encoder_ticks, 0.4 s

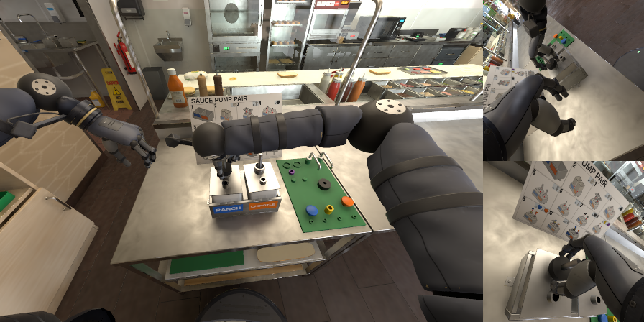R joints 99 4 -97 100 62 -92 104, 493 83 166, 0 -1 -100, 99 -12 0, 53, tips 16 13 124, 24 81 125, 6 81 125, -10 42 57, -22 41 52. L joints 97 77 -85 102 126 -82 -57, 440 322 232, -1 0 -100, -10 100 0, 44, tips 15 -17 124, 23 -76 126, 6 -77 125, -10 -40 66, -21 -39 59. Torso joints 648. Base. Camera 131 5 562, 71 4 -70, 6 -100 0
3177,2091,948,3188,2755,1006,3232,53,16,13,124,24,81,125,6,81,125,-10,42,57,-22,41,52,3157,2918,1082,3206,3478,1114,1395,44,15,-17,124,23,-76,126,6,-77,125,-10,-40,66,-21,-39,59,648,0,0,2048

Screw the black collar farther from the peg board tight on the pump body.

3147,2245,968,3246,2790,1338,2687,51,15,14,124,23,80,125,6,80,125,-10,41,64,-22,40,57,3156,2919,1082,3206,3478,1114,1395,44,15,-17,124,23,-76,126,6,-77,125,-10,-40,65,-21,-39,59,648,0,0,2048
